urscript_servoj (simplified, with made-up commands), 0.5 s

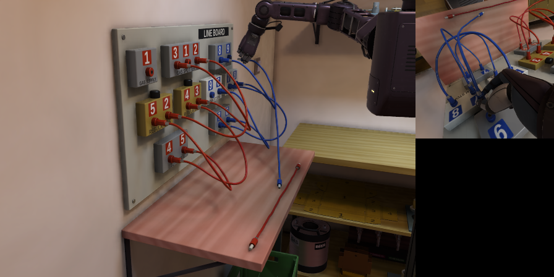R joints -45 106 47 76 94 -70 -101, 491 -545 391, 40 -68 -62, 14 71 -69, 2, tips 13 29 104, 13 50 105, 5 38 52, -8 37 47, -18 35 43. Torso joints 877. Base. Camera 298 962 547, 21 -93 -30, -98 -22 0
servoj([-0.7771, 1.8561, 0.8249, 1.3265, 1.6480, -1.2266, -1.7579])
rq_move(248)
set_thumb([0.013, 0.029, 0.104])
set_index([0.013, 0.050, 0.105])
set_middle([0.005, 0.038, 0.052])
set_ring([-0.008, 0.037, 0.047])
set_little([-0.018, 0.035, 0.043])
set_torso([0.877])
set_base([0.000, 0.000, 0.0000])

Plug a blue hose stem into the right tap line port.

servoj([-0.8149, 1.9596, 0.7743, 1.1913, 1.7633, -1.1785, -1.8842])
rq_move(255)
set_thumb([0.014, 0.041, 0.100])
set_index([0.016, 0.036, 0.100])
set_ring([-0.008, 0.037, 0.046])
set_little([-0.018, 0.034, 0.043])
set_base([0.000, 0.000, -0.0001])
